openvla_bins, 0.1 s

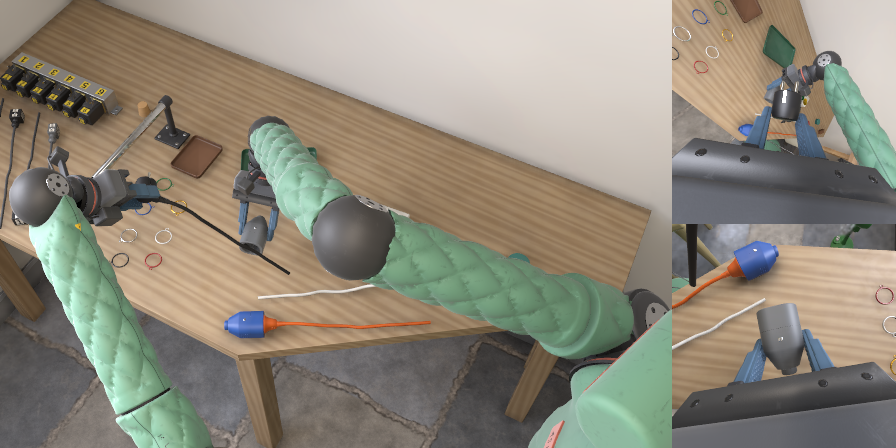R -166 15 1563, -17 89 43, -98 -22 5, 49. L -332 -45 1289, 50 -3 86, 78 -42 -47, 34. Camera 1382, 0 -58 -82

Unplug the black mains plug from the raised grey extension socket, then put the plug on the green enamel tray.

130 135 138 129 133 126 69 124 126 126 128 126 127 37
